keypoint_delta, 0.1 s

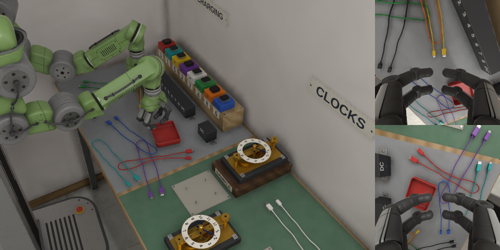R -125 1028 1127, 0 100 0, -73 0 -68, 16, tips 18 -16 131, 18 16 131, -18 16 130, -18 -16 131. L -201 1027 1356, 0 100 0, 100 0 -6, 15, tips 18 16 130, 18 -16 130, -18 -16 130, -18 16 131. Base. Camera 1966, 0 68 74, 100 1 0

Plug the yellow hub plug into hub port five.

R498499500505500503498501497t500500500i500501500m500500500r500499500 L498499500506501499497501500t500500500i500499500m500499500r500501500 B536498533
